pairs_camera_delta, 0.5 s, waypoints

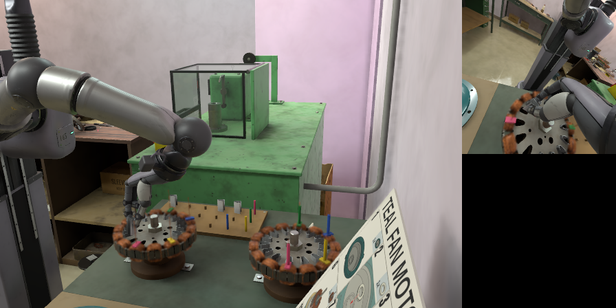R -183 123 745, -20 98 5, -74 -19 64, 1, tips 12 30 105, 13 49 105, 6 37 59, -8 34 53. Base. Camera 449, -3 -95 -31

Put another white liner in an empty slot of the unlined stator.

position x=+0 y=+5 z=+1 rotation rx=+0.0 ry=-0.1 rz=-0.1 grip=-1 thumb thumb_x=+0 thumb_y=+3 thumb_z=+0 index index_x=+0 index_y=-2 index_z=-1 middle middle_x=+0 middle_y=+0 middle_z=+0 ring ring_x=+0 ring_y=+0 ring_z=+0 | base forward=+0 left=+0 turn_left=+0.0
